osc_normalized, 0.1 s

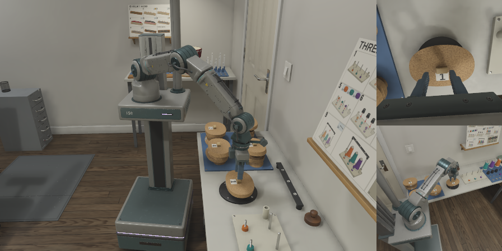R 491 488 84, 0 0 -100, 99 13 0, 44. Base. Camera 1455 407 740, -90 -12 -42, -12 99 -2

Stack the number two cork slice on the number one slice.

[-0.112, -0.027, 0.039, 0.000, 0.000, 0.000, 0.20, 0.000, 0.000, 0.000]
